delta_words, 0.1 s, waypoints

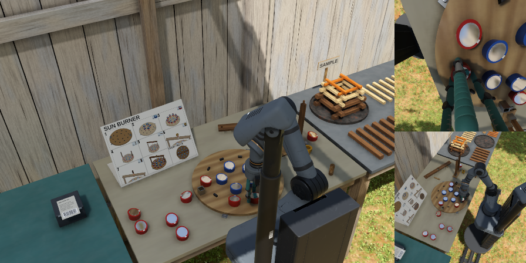R 198 1376 1276, 0 100 0, -88 0 48, 52. Base. Camera 1409, -3 62 79, 100 4 0

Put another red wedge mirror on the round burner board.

R down 1 open 11 B500500500
